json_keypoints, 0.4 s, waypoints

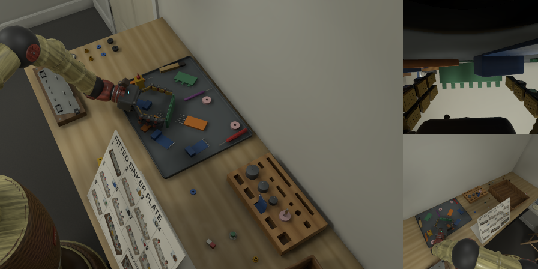R 645 359 45, 90 -37 -23, 38 93 0, 132. Base. Camera 566 -592 1196, 12 57 -81, 98 -22 -1
{"arm": {"points": [537.1, 402.8, 73.1, 616.6, 288.3, 45.5, 673.8, 429.2, 45.0]}, "base": [0.0, 0.0, 0.000]}

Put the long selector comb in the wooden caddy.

{"arm": {"points": [560.6, 392.5, 128.0, 614.6, 287.9, 48.5, 672.7, 428.4, 48.4]}}
